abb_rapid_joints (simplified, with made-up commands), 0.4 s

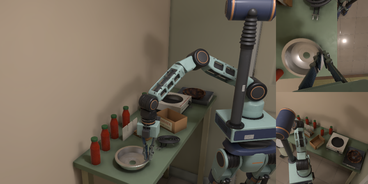R joints -85 57 38 71 -35 63 -28, -139 591 59, 0 -1 -100, -44 -90 1, 10. Torso joints 432. Base. Camera -1225 791 851, 91 -13 -39, -14 -99 0
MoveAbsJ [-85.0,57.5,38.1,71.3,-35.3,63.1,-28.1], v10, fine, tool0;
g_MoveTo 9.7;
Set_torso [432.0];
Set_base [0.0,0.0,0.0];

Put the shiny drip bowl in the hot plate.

MoveAbsJ [-85.0,54.3,38.2,70.7,-33.1,65.9,-24.3], v100, fine, tool0;
g_MoveTo 0.0;
Set_base [-0.1,-0.1,0.0];
